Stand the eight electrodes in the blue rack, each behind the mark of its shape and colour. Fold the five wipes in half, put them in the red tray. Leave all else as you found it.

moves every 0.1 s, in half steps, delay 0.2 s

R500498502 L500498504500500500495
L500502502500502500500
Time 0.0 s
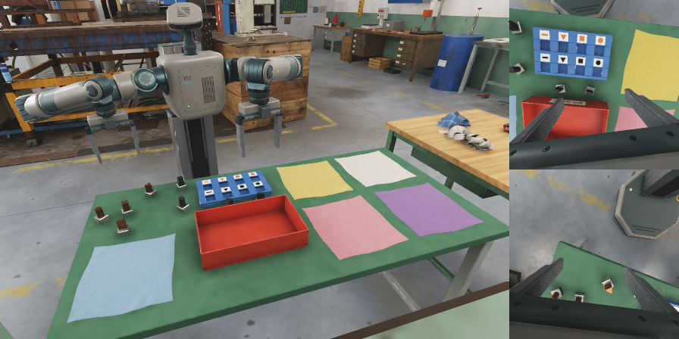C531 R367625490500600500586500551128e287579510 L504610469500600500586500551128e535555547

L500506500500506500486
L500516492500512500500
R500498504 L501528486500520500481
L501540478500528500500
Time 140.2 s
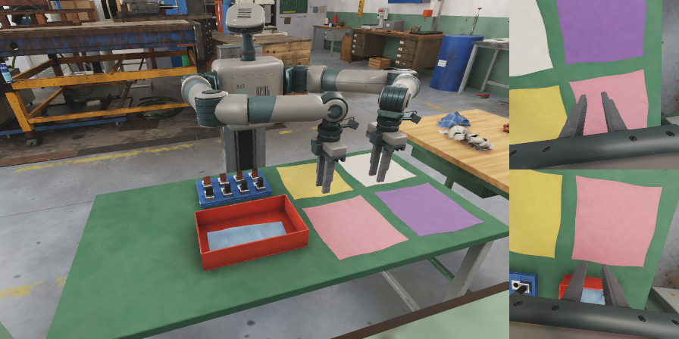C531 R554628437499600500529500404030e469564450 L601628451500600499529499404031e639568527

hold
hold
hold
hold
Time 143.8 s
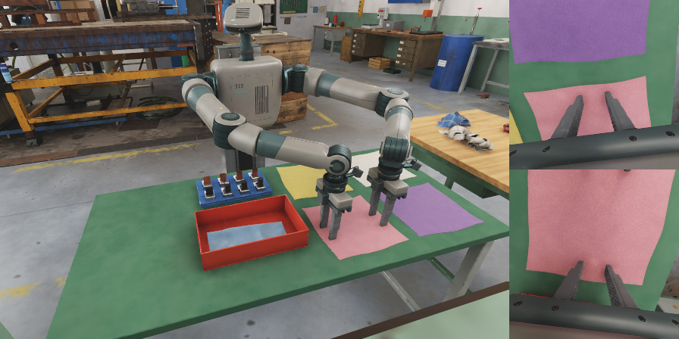C531 R558661421500600500532500405046e480584454 L603661436500600500532500405046e630584516

L498504500
R496506502500500500490 L498504500500500500490
R496506502500500500490 L498504500500500500490
R496506502500500500490
hold
R498504500500500500492 L498504500498500500491
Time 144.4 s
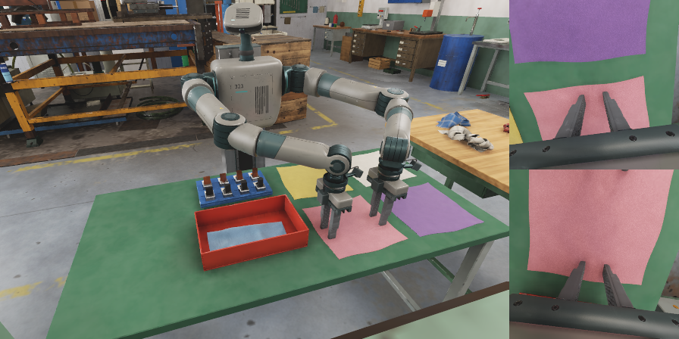C531 R558661421500600500532500405038e480584454 L603661435501600500532500405037e630584516

hold
R498506500500500500490 L498504502500500500491
R496506500500500500490
R496506500500500500492 L498504500500500500492
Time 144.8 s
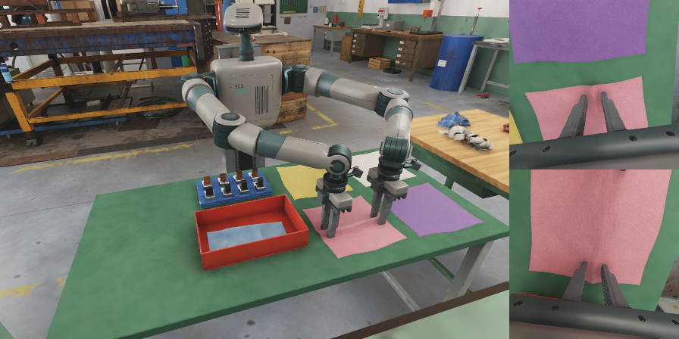C531 R558661421500600500532500405030e480584454 L603661435501600500532499405029e630584516

hold
R496506500500500500493 L498504500498500500493
hold
hold
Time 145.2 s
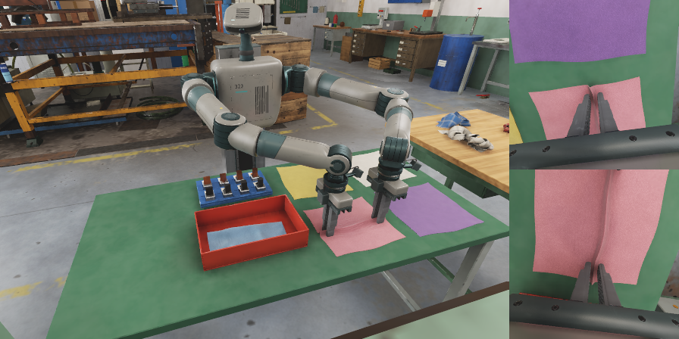C531 R558661421500600500532500405015e480584454 L603661436500600500532500405015e630584516

hold
hold
hold
hold
hold
hold
L498506500
hold
hold
L498504500
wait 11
L498506500
hold
L498504500
hold
hold
hold
hold
hold
hold
hold
hold
L498506500
hold
L498504500
hold
hold
hold
hold
hold
hold
L498506500
hold
L498504500
hold
hold
hold
hold
hold
hold
L498506500
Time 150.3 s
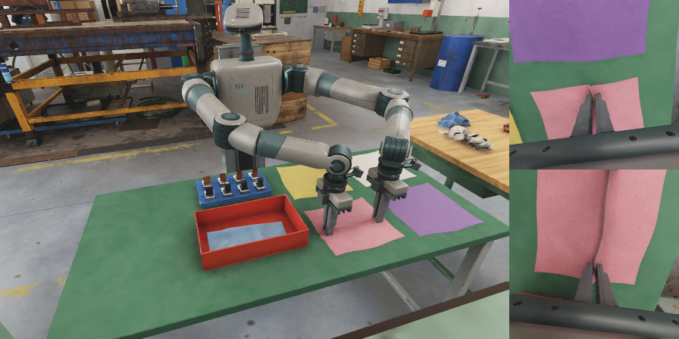C531 R558661421500600500532500405007e480584454 L603661435500600499532499405007e630584516

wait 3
L498504500
R496502500 L498502500
R496498500 L498498500
R496490500 L498490500
R496480500500500500495 L498478502500500500495
R496464502 L498464502
R498452504 L498452502
R498442504 L498442502
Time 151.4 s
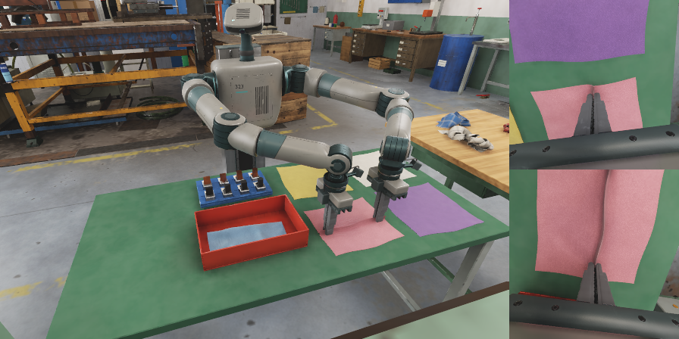C531 R558659420499600500532500405002e480582454 L603659435500600500532499405002e630583516

R498436504 L498434502
R498428502 L498426502
R496422502 L498420502
R498418502 L496418502
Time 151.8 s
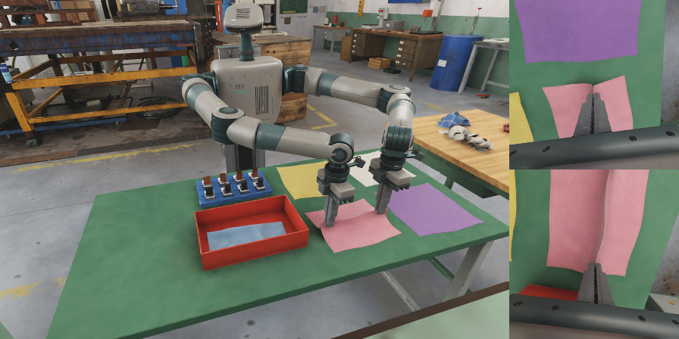C531 R558651421499600500532500405002e479579453 L603651435500600499532499405002e631580517

R496416502e510472503 L496416502e494458492
R498416502500502500500e508456508 L496416502e492456494
R496416504e508456508 L498414500500502500500
R496416502 L498416500
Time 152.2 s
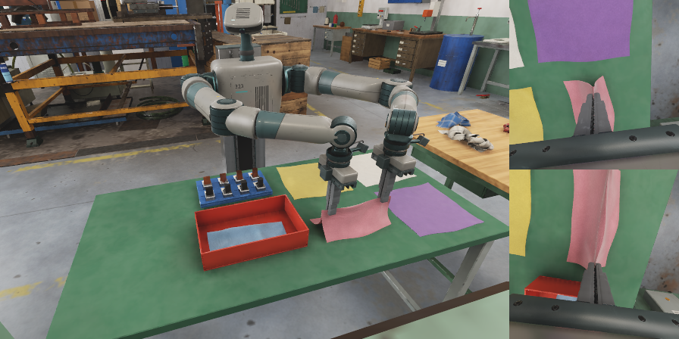C531 R558638421499600500532500405002e479572453 L603638436500600499532499405002e631575517

R496416504500502500500 L498414500
R498416504 L498416500502502500500
R498418504500502500500 L498418500
R498420504 L498420502500502500500
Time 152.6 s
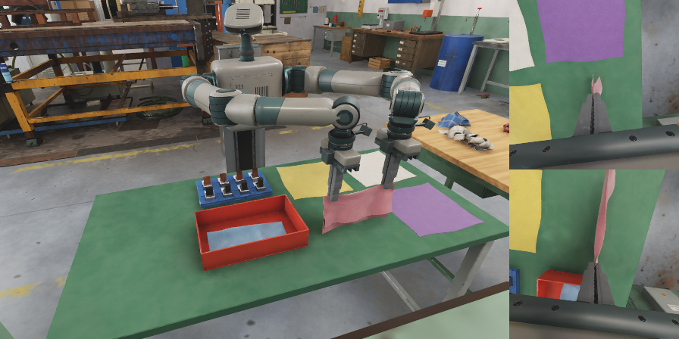C531 R558625421499600500531500405002e479564454 L603625435500600499531499405002e630567516

R496428504500502500500 L496426502500502500500
R496438504 L496436502
R496448502500502500500 L496446500500502500500
R496462502 L498460500
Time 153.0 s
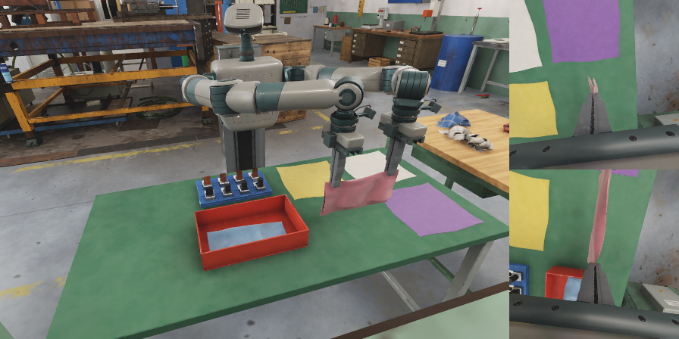C531 R559613421499600500530500405002e481557456 L604613435500600500530500405002e629562516

R498474502 L498474500
L498484502
R498492502 L498492502
hold
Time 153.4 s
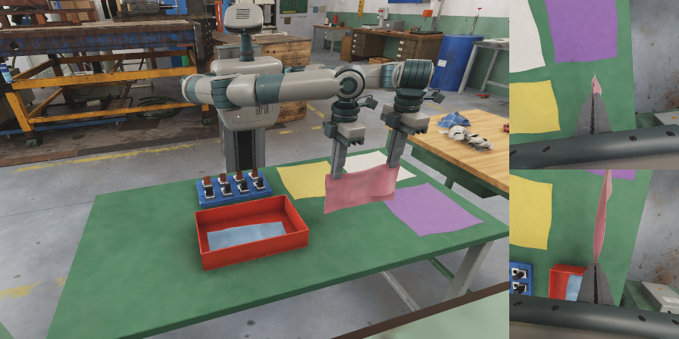C531 R558607421499600500529500404002e482554457 L603607435500600500529500404002e628558515

R496496502
hold
hold
hold
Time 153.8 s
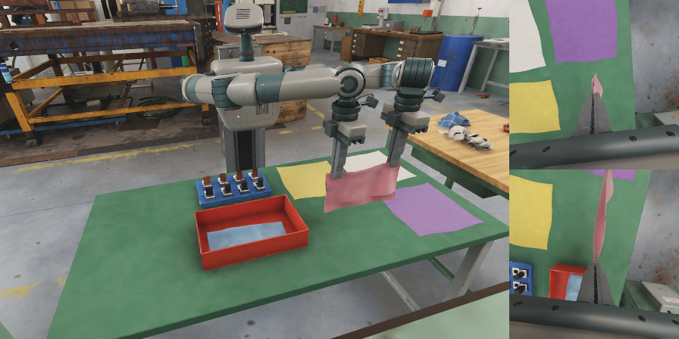C531 R559607421499600500529500404002e482553457 L604607435500600500529500404002e628558515

hold
hold
hold
hold
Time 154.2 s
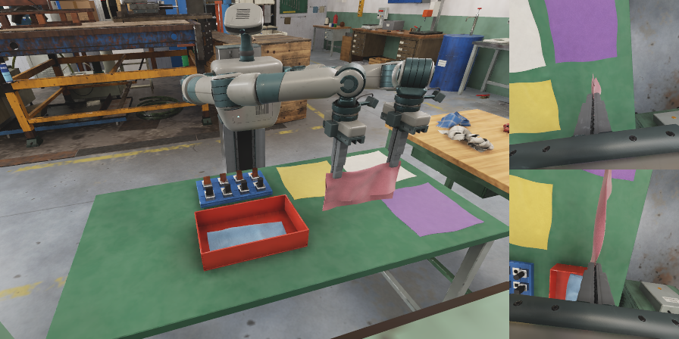C531 R559607421499600500529500404002e482553457 L604607435500600500529500404002e628558515

hold
hold
hold
hold
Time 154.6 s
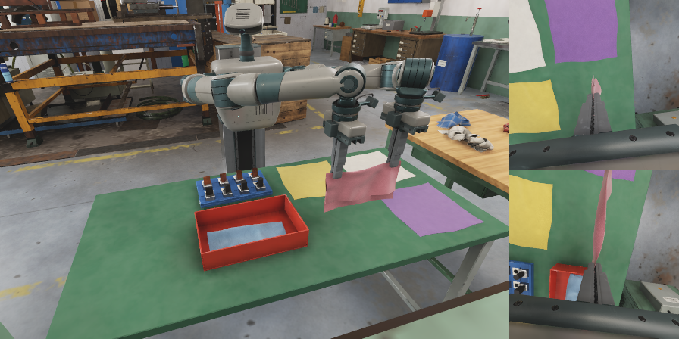C531 R559607421499600500529500404002e482553457 L604607435500600500529500404002e628558515

hold
hold
hold
hold
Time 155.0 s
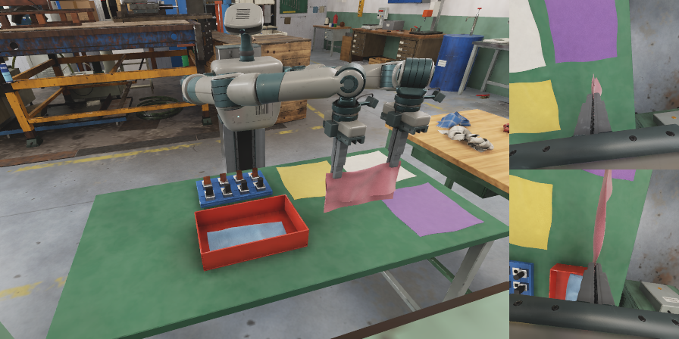C531 R559607421499600500529500404002e482553457 L604607435500600500529500404002e628558515

hold
hold
hold
R490498501 L492496500
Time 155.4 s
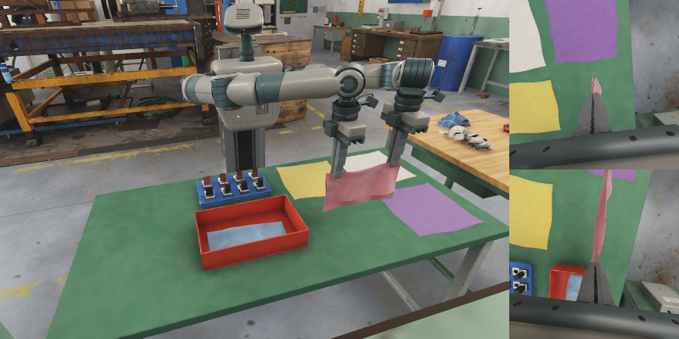C531 R559607421499600500529500404002e482553457 L604607435500600500529500404002e628558515

R484498499 L484496499
R468498496 L470496494
R453498491 L455498489e477494477
R435498486 L437498484
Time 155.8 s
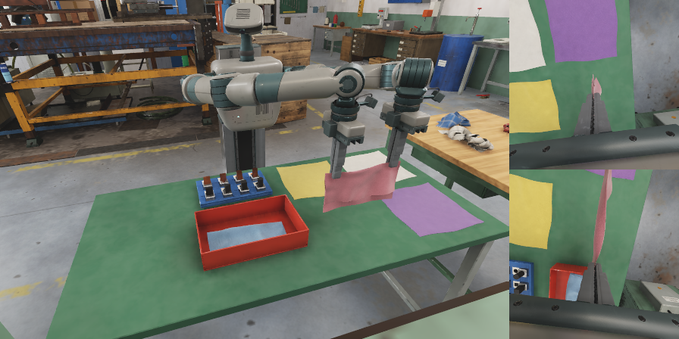C531 R557607421499600500529500404002e480553456 L602607435500600500529500404002e627558514

R421498480 L421496478
R407498477 L407496477
R396498474 L396496474
R390498472 L392498472
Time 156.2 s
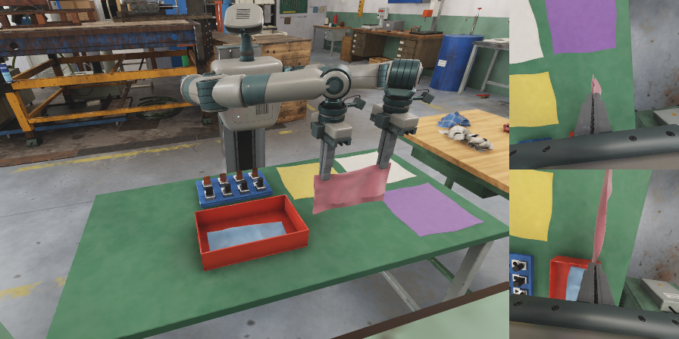C531 R548607418500600499529500404002e472553453 L593607432500600500529500404002e624557511

R388498472 L390498472e433496446
R388498472 L388498472e429496446
R390498472 L388498472e425492448
R390498472 L388496470
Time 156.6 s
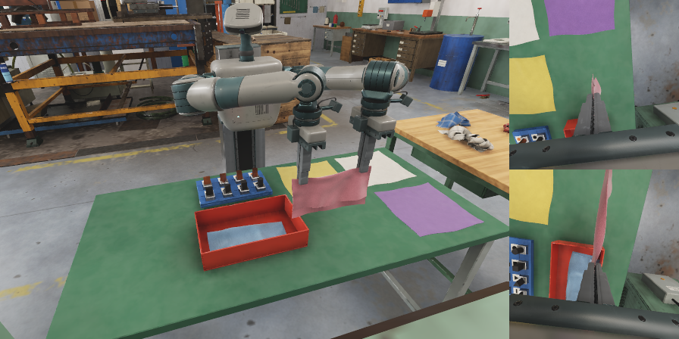C531 R531607413500600499529500404002e456553448 L577607427500600500529500404002e615556503

R390498472 L390498470
R390496472 L390498470
R390496472 L390498472
R390498472 L390498472
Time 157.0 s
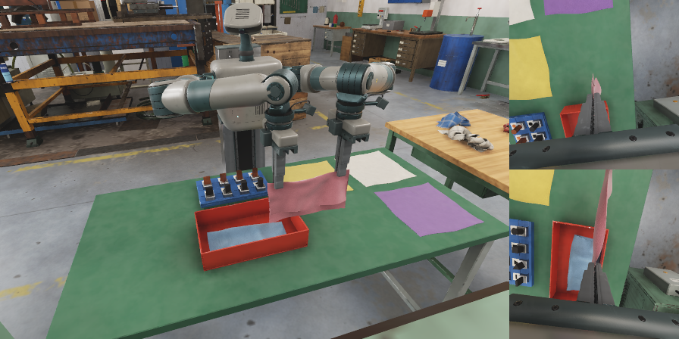C531 R512607408500600500529500404002e437554445 L557607421500600500529500404002e600555493

R390498472 L392498472e404496459
R390498472 L392498472e398492462
R390498474 L392498472
R394502474 L394500472
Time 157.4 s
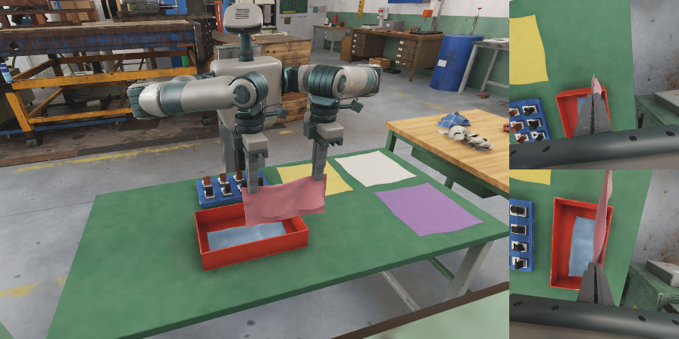C531 R497607403500600500529500404002e426555445 L542607417500600500529500404002e590555488

R402508476 L402508476
R421528480 L421528480
R443546487 L445548487
R470560494 L470560494
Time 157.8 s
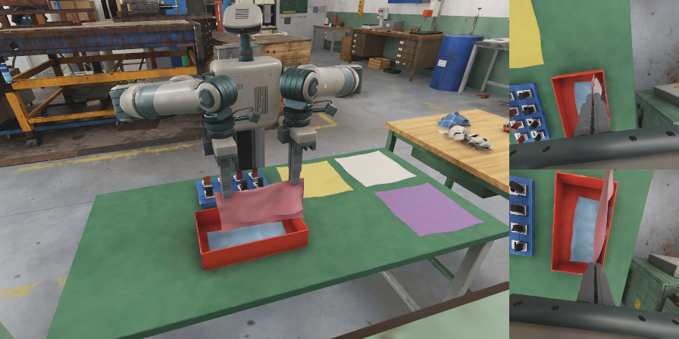C531 R480607399500600500529500404002e413556447 L526607412500600500529500404002e573554483

R488562499 L488564499
R496558502 L496558502
R500550502 L500552502
R500540502 L500542504
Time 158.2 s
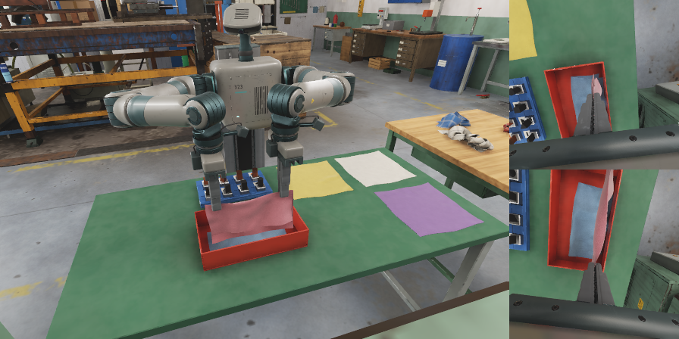C531 R475618397499600500529500404002e407563447 L520618410500600500529500404002e568560481

R502532504500500498500 L500534504
R502522504 L502522504e498512498
R502514504 L502514504e496508498
L502506504e494500498
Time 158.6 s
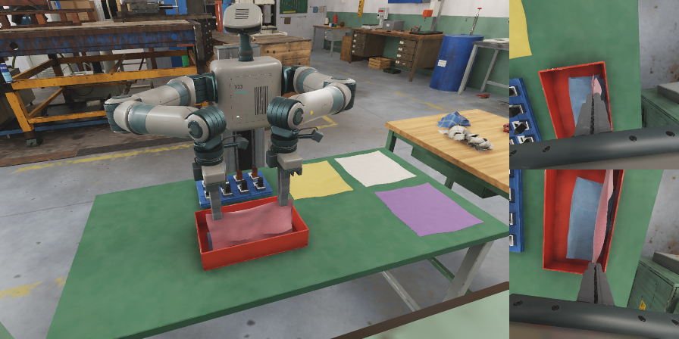C531 R475624397500600500529500404002e406565447 L520624410500600500529500404002e569564480

Le492500498
Re508498498
hold
hold
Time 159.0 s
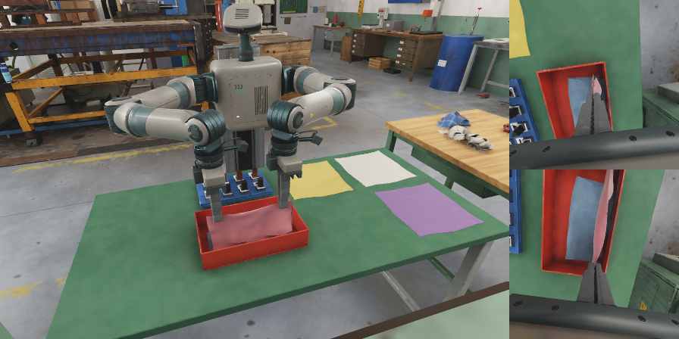C531 R475625397500600500529500404002e406566447 L520625410500600500529500404002e569564480

hold
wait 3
R504498504 L504498504
hold
hold
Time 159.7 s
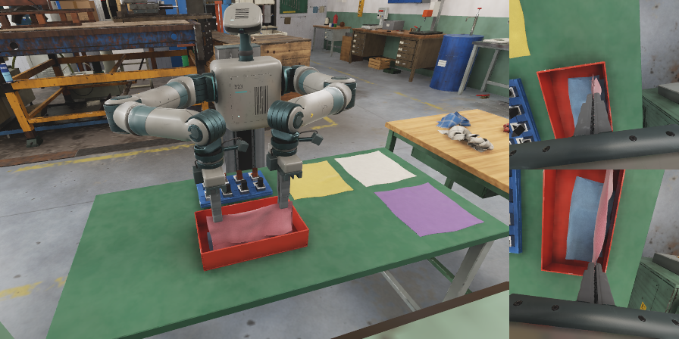C531 R475625397500600500529500404002e406566447 L520625410500600500529500404002e569563481

hold
L502498504
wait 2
R502500504 L502502504
R502506504 L502506506
R502516506 L500516508
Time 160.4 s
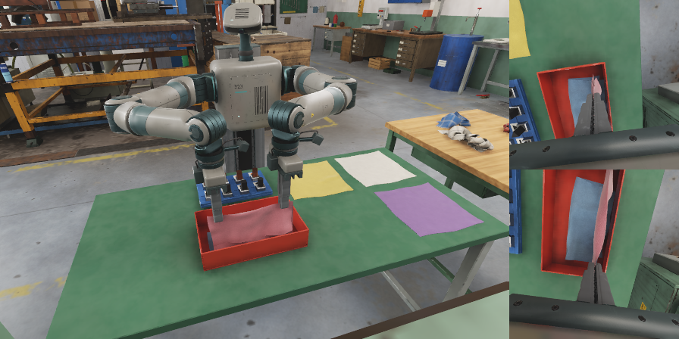C531 R475625397500600500529500404002e406566447 L520625410500600500529500404002e570563481

R501524510 L499524512
R497532516 L497532518
R495534524 L495536524
R494534530 L494536530
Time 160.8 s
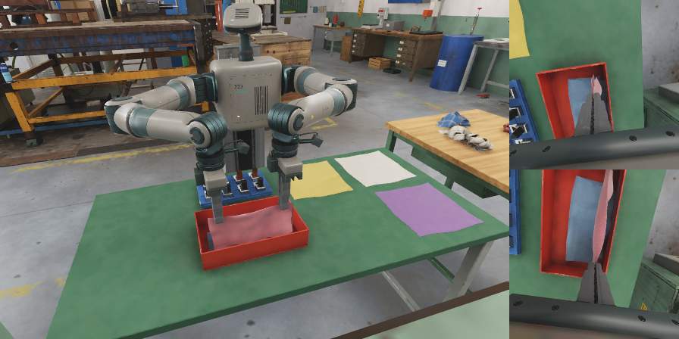C531 R475628398500600500529500404002e405568447 L520628411500600500529500404002e571566481

R492534535 L492534535
R492532537 L492532537
R490532537 L492532539
R490530537 L490530539
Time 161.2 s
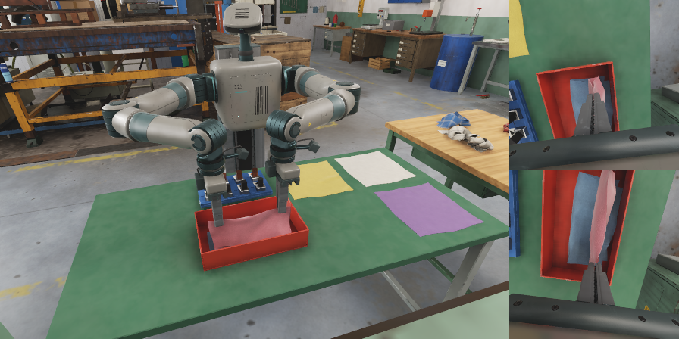C531 R474633401500600500529500404002e402570448 L519633415500600500529500404002e574568481

R490530539 L490530541
R490528541 L490530541
R490528541 L490530541
R490526541 L490528541
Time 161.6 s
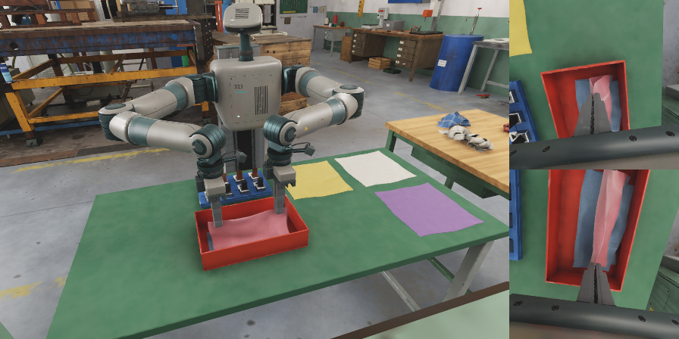C531 R472639408500600500529500404002e397573450 L517639421500600500529500404002e578572482

R490526543 L490526541
R488526543 L490526543
R488524543 L490526543
R488524543 L489524545
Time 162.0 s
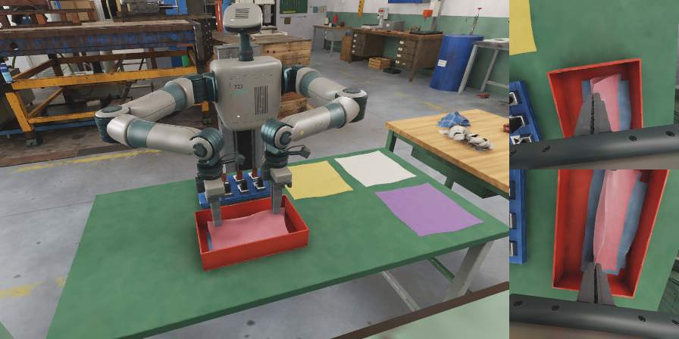C531 R471643413500600500529499404002e394575451 L516643426500600499529499404002e580574483

R490522543 L488522543
R490524541 L488522541
R492524537 L490524537
R494522528 L494524528
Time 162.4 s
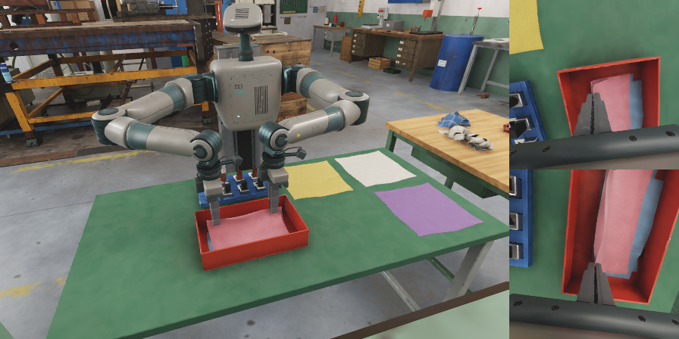C531 R469648419500600500529499404002e390577453 L514648433500600500529499404002e583577484

R495520520 L497522522
R499516514 L499516514
R499512510 L501510510
hold
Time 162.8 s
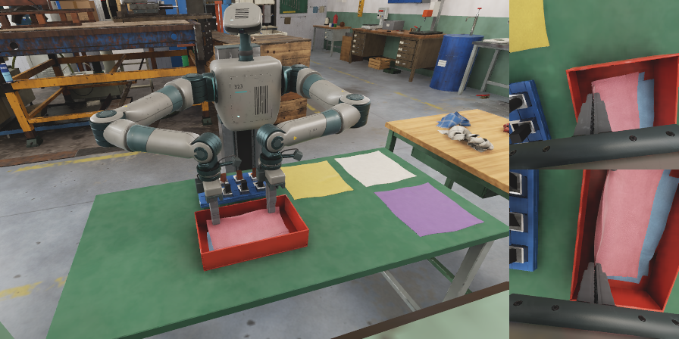C531 R468651424500600500529500404002e388579454 L512652437500600500529500404002e584580484

hold
L500500504
hold
hold
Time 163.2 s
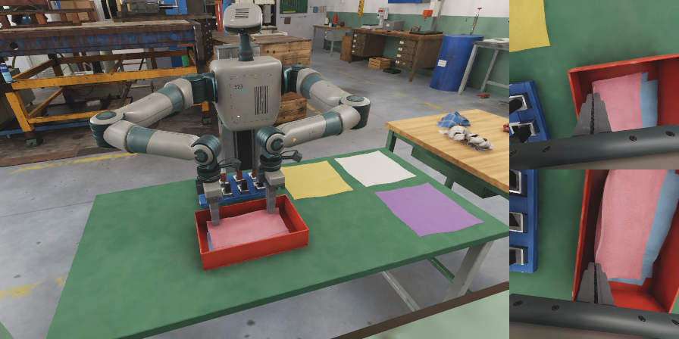C531 R467653425500600500529500404002e387580454 L512653438500600500529500404002e584581484

hold
R502496502500500500515 L502498502500500500515
Le496496498
hold
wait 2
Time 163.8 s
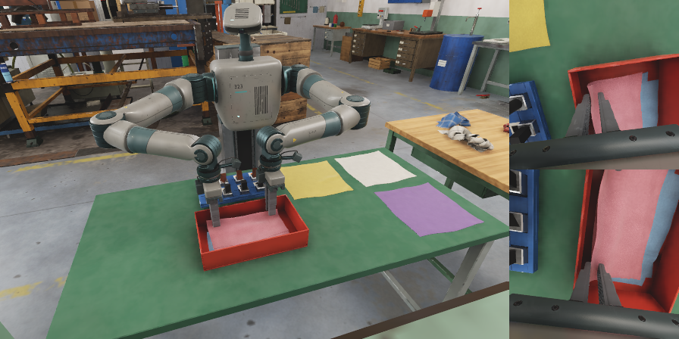C531 R467653425500600500529500404017e387580454 L512653438500600500529500404017e584580484

hold
L500496502
R500494504 L500492502
R500488502 L500488502
R500478502 L500478502
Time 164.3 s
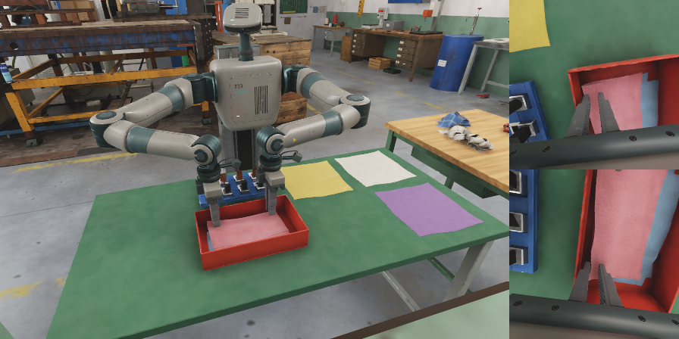C531 R467653425500600500529500404017e387580454 L512653438500600500529500404017e584580484

R502466502 L502466502
R502452502 L502452502
R502440502500500500504e504468496 L502440502500500500504
R502428500 L502428502
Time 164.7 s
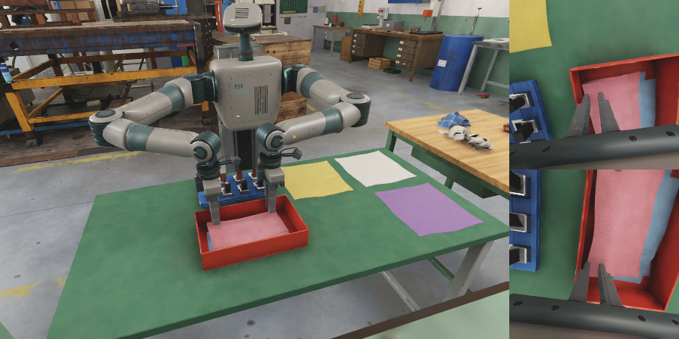C531 R467649425501600500529500404017e387578454 L512649438500600500529500404017e584578484

R502422500500502500510 L502422500500500500506
R502422498 L502422498
R502428500 L502430498e494456500
R502444500 L502444500
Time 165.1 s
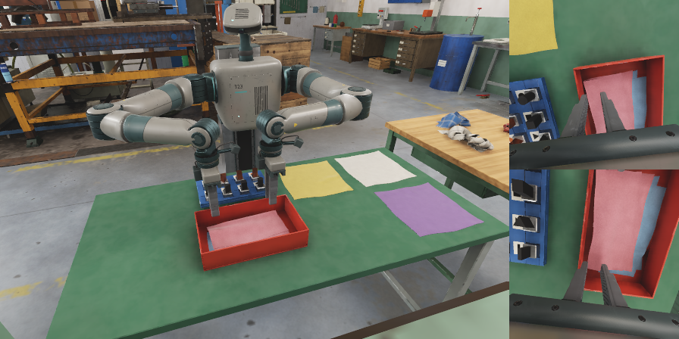C531 R467639424501600500529500404027e387574454 L512639438500600500529500404027e584573484

R502460500 L502462502
L502478502
R502488502
hold
